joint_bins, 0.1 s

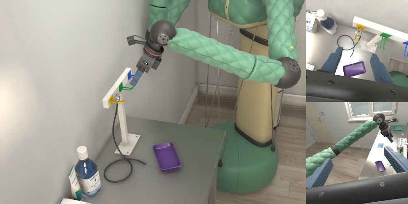R joints 51 -14 -18 145 51 -114 16, 466 90 705, 36 89 -29, 93 -37 2, 110. L joints 51 48 -30 96 -110 88 -16, 886 388 411, 40 -33 -86, -70 -72 -5, 60. Torso joints 855. Camera 1457 1535 1179, -40 -72 -57, -85 52 -7

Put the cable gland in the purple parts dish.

128 128 128 128 128 128 128 255 136 121 121 115 129 136 120 140 128
